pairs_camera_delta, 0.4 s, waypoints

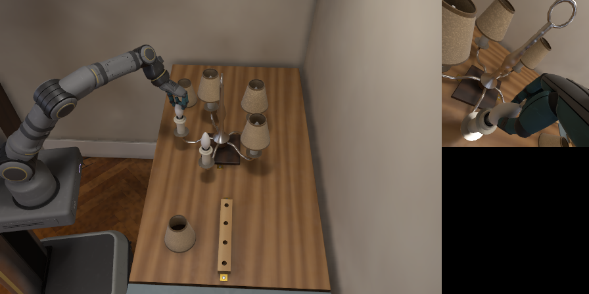R -146 -144 1355, -2 64 77, 93 30 -22, 14, tips 15 20 104, 13 55 105, 6 37 59. Base. Camera 1165, 1 -65 -76

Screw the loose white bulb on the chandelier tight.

position x=+1 y=+0 z=+1 rotation rx=+0.0 ry=+0.0 rz=+0.1 grip=+6 thumb thumb_x=-10 thumb_y=-2 thumb_z=-1 index index_x=+11 index_y=+3 index_z=+0 middle middle_x=+0 middle_y=+0 middle_z=+0 | base forward=+0 left=+0 turn_left=+0.0
